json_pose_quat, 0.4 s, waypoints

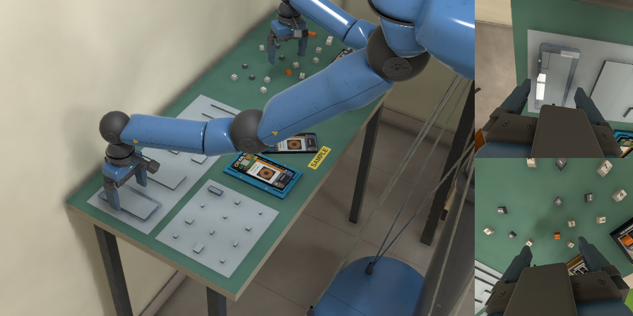R 590 -235 967, 0 0 -100, -50 -87 0, 94. L 609 455 934, 0 0 -100, 3 -100 0, 89. Base. Camera -253 1144 2128, 42 -57 -71, -80 -60 0
{"right": {"position": [0.590, -0.235, 0.967], "rotation": [0.000, -0.966, 0.259, 0.002], "gripper": 0.094}, "left": {"position": [0.609, 0.455, 0.934], "rotation": [0.000, 1.000, 0.014, -0.001], "gripper": 0.089}, "base": [0.000, 0.000, 0.000]}

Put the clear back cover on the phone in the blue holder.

{"left": {"position": [0.608, 0.455, 0.916], "rotation": [-0.001, 1.000, 0.019, 0.000]}}
